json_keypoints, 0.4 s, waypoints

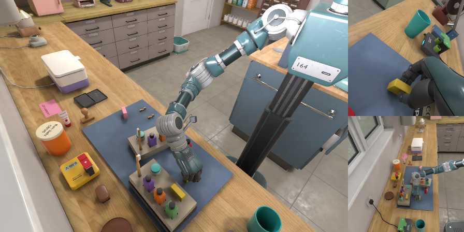R 540 -168 49, 0 1 -100, 14 99 1, 17, tips 15 30 125, 24 62 126, 6 62 125, -10 40 66, -21 39 60. Camera 880 -25 696, -59 -41 -70, -61 79 6
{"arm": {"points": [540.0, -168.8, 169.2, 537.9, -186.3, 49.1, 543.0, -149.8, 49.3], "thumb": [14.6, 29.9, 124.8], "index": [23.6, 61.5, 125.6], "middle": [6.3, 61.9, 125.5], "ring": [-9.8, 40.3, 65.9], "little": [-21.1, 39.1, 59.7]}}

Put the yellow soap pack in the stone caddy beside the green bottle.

{"arm": {"points": [539.9, -168.8, 175.0, 538.8, -178.2, 55.0, 541.7, -158.0, 55.1], "thumb": [16.3, 46.1, 119.8], "index": [22.7, 53.4, 122.5], "middle": [5.9, 56.3, 122.6], "ring": [-9.8, 40.2, 61.3], "little": [-20.3, 39.7, 55.4]}}
